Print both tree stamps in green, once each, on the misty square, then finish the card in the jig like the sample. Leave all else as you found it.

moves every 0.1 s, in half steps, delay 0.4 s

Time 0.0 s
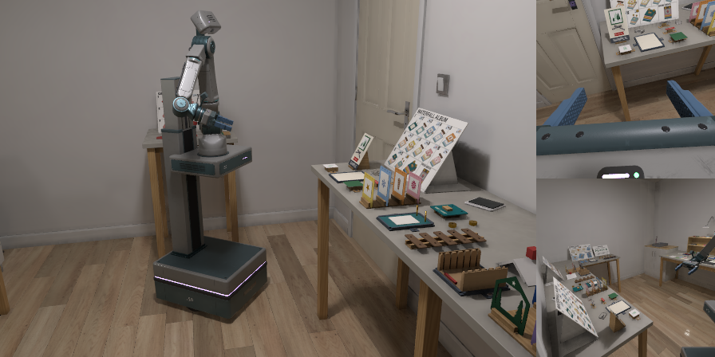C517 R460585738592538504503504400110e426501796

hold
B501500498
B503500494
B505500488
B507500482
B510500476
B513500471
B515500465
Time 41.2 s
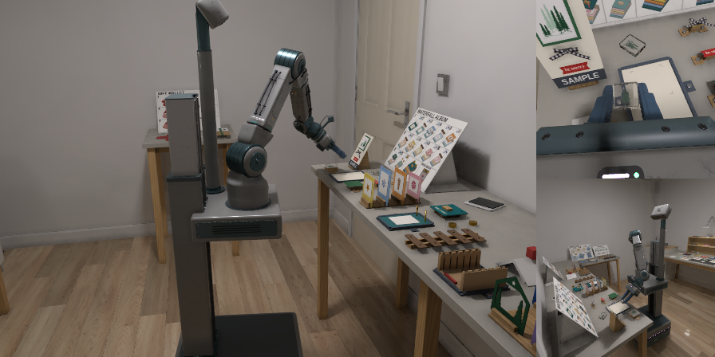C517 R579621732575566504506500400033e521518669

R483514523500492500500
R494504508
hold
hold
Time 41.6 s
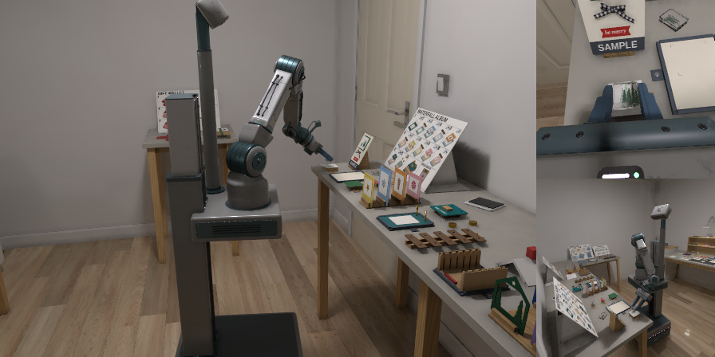C517 R569628745575565513517500401033e521523677

R501508501
R504514504
R504516501
R503512500
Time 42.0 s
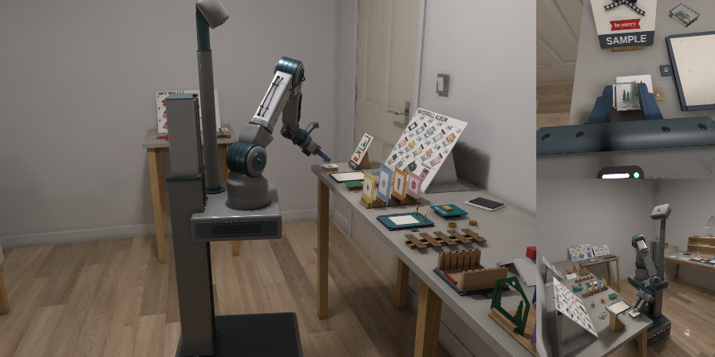C517 R568629748574565514519500402033e521525679

R500510500
R500510500
hold
hold
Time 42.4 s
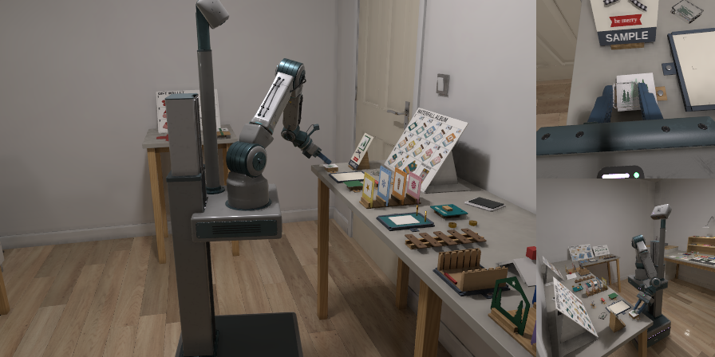C517 R568632748574566514519500402033e522527681

R501508499
R501510499
hold
hold
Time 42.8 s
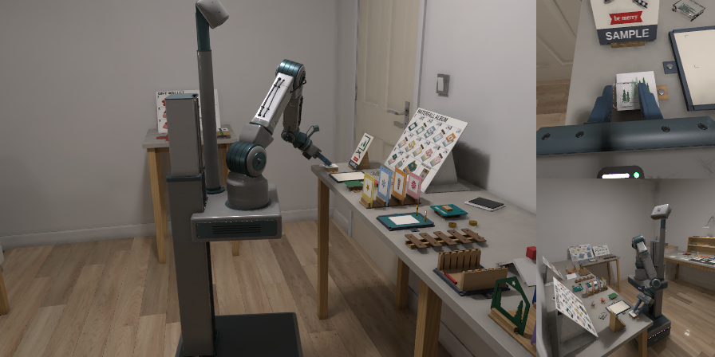C517 R568633748574565515519500402033e522527682

R500492497
R504474493499502501500
R527456473500508500500
R550454448500514500500
R567470428500516500500
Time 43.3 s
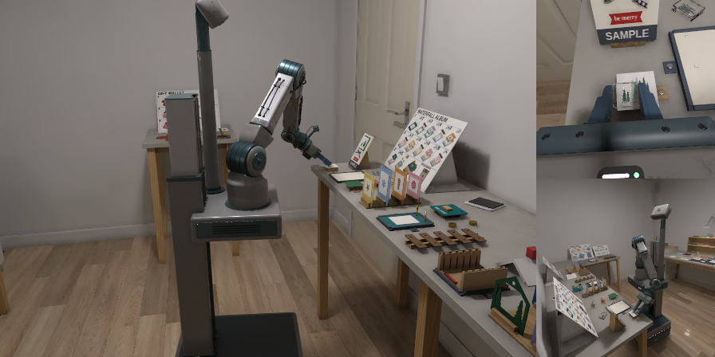C517 R568633748574565515519500402033e522528682

R573484417500518500500
R573492414500518500500
R571496413500518500500
R571498410500516500500
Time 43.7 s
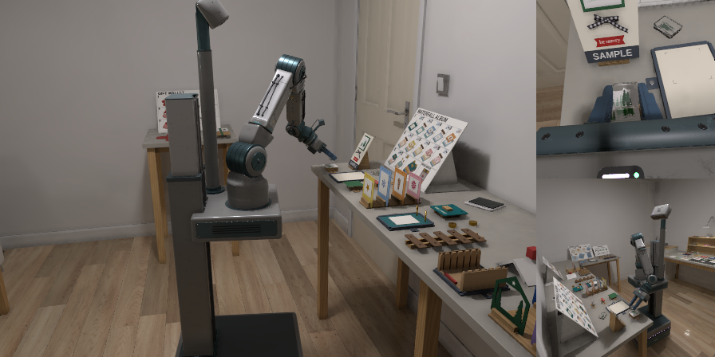C517 R576625740575565509512500401033e522523676

R570500409500514500500
R567502409500514500500
R564502409500514500500
R563502407500514500500
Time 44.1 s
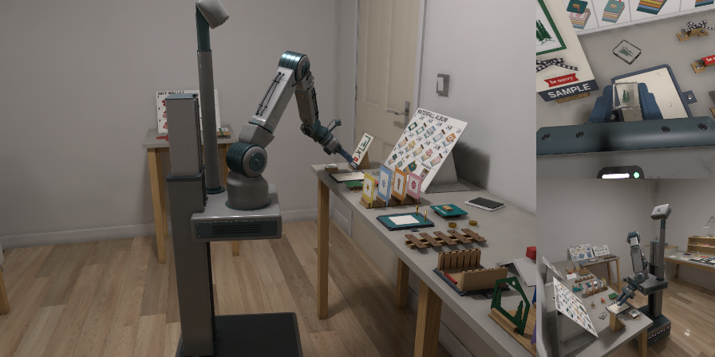C517 R594623719575566498497500400033e526519665

R563504407500514500500
R563508407500512500500
R562512406500512500500
R559514406500512500500
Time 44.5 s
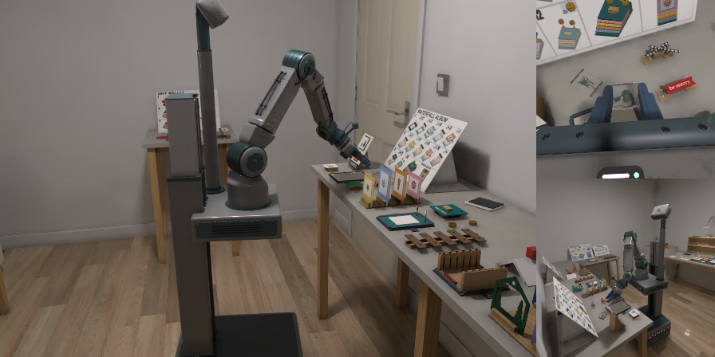C517 R607624702575566491488500401033e529518660

R557518407500510500500
R554530413500510500500
R546540421500508500500
R529544449
